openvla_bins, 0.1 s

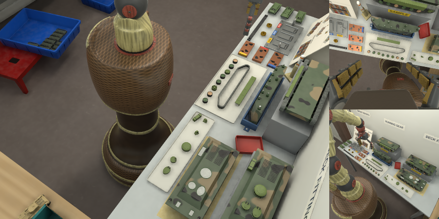R 338 -344 1174, 0 60 80, -33 76 -56, 132. Base. Camera 1089, 0 -59 -80

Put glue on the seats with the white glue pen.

133 129 130 127 132 132 178 128 128 128
